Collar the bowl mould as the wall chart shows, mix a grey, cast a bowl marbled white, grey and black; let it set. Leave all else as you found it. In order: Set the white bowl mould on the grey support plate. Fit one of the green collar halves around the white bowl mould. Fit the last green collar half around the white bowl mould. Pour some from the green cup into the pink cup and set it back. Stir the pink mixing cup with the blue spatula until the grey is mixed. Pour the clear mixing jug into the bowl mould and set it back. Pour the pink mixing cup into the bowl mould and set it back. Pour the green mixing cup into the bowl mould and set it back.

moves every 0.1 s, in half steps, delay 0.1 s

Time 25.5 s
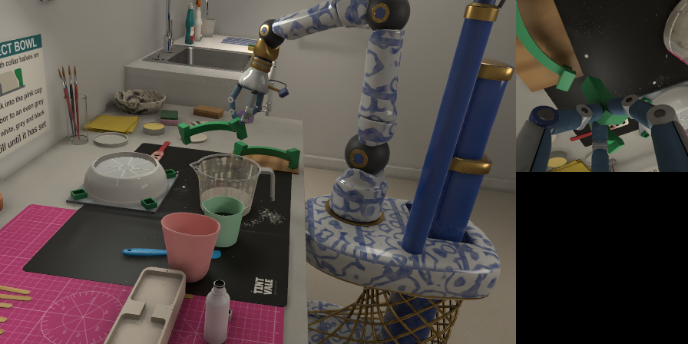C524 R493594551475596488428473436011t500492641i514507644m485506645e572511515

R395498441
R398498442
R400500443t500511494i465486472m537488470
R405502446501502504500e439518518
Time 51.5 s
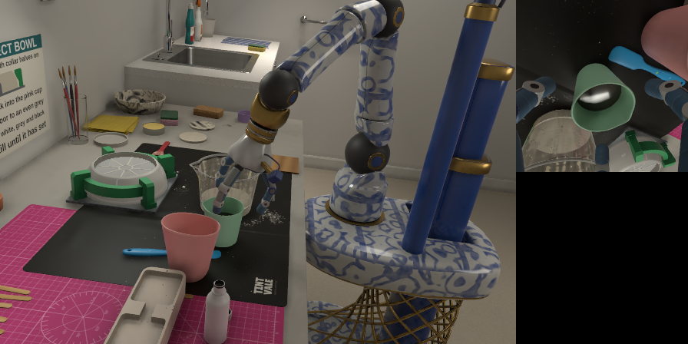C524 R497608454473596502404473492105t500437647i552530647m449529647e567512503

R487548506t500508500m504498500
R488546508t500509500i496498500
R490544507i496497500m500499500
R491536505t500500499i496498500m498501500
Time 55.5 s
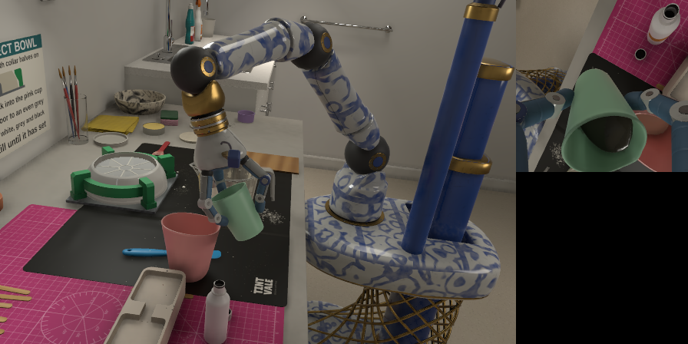C524 R500593418536593489408537509064t500460644i529518642m462524646e529530489

hold
hold
hold
hold
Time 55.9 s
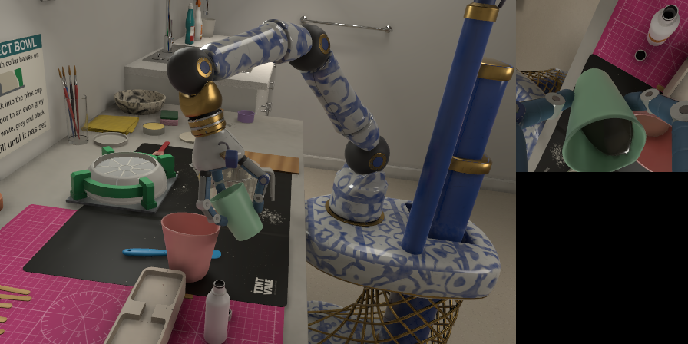C524 R500594418537592489408538509063t500460643i529517641m462524646e528531488

hold
hold
hold
hold
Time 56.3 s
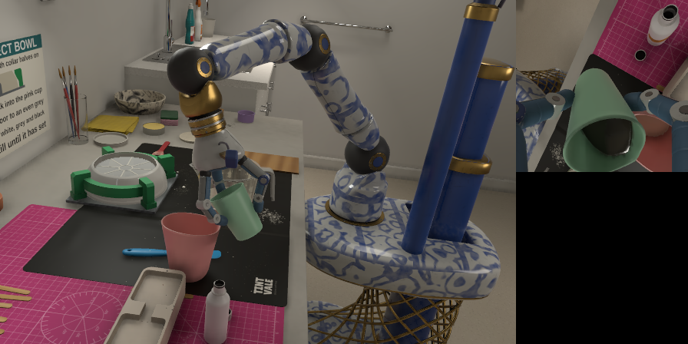C524 R500594418537592489408538509063t500461643i529517641m462524646e528531488

hold
hold
hold
hold
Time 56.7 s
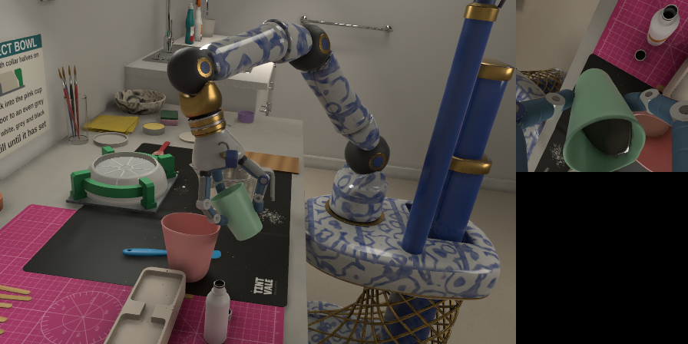C524 R500594418537592489408538509062t500461643i528517641m462524646e528531488

hold
hold
hold
hold
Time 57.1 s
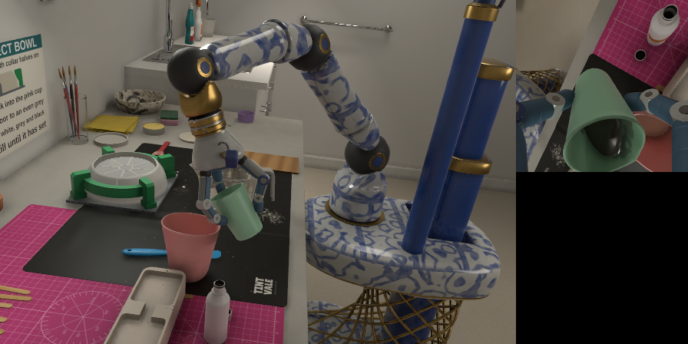C524 R500594418537592489408538509062t500461643i528517641m462524646e528531488

hold
hold
hold
hold
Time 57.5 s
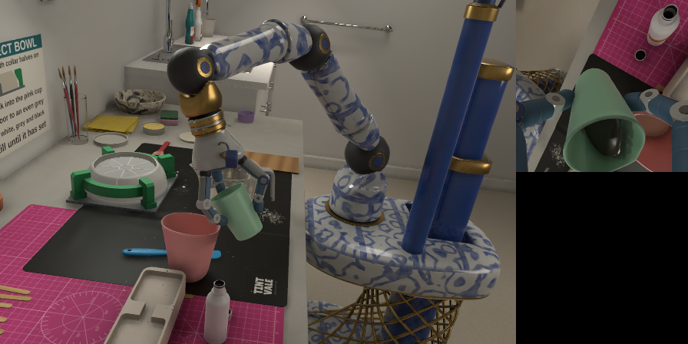C524 R500594418537592489408538509062t500461643i528517641m462524646e528531488

hold
hold
hold
hold
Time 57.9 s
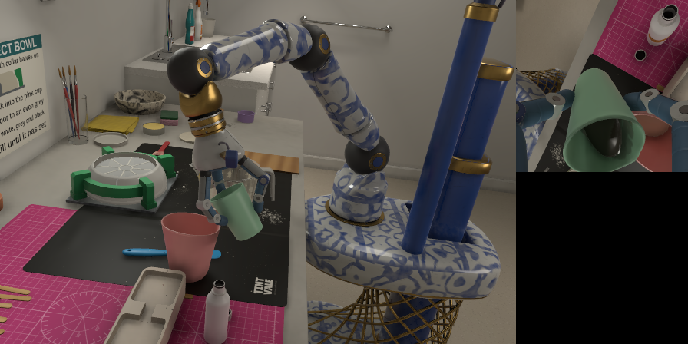C524 R500594418537592489408538509062t500461643i528517641m462524646e528531488

hold
R496494501501496489500
R492492500504492478500
R492492500500492473500
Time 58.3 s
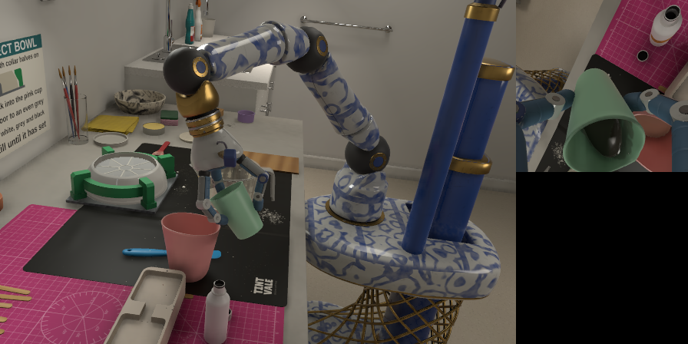C524 R500593419542590490410542508062t500461643i528517641m462524646e527532488

R496494499494496473500
R497492503494500479500
R496492501495500483500
R498492501496500487500
